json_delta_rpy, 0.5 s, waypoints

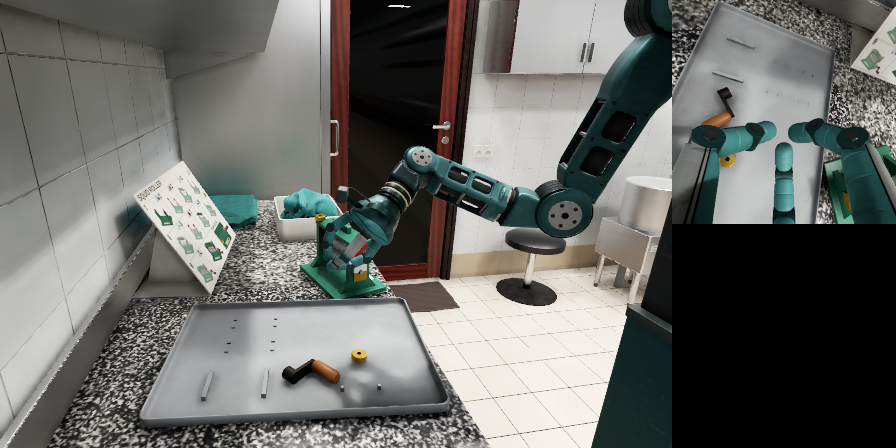R 218 487 1027, 17 63 -75, 95 -32 -6, 14, tips 0 -18 149, 12 7 147, -12 7 147. Base. Camera -486 631 1358, 92 -19 -33, -20 -98 1

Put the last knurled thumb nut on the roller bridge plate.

{"arm": {"position": {"x": -51.3, "y": -24.5, "z": -102.8}, "rotation": {"roll": -33.2, "pitch": 8.6, "yaw": 2.2}, "grip": 0.24, "thumb": {"thumb_x": 0.0, "thumb_y": -9.1, "thumb_z": 3.9}, "index": {"index_x": 10.9, "index_y": 6.4, "index_z": 5.6}, "middle": {"middle_x": -10.8, "middle_y": 6.3, "middle_z": 5.6}}, "base": {"forward": 0.2, "left": 0.0, "turn_left": 0.0}}
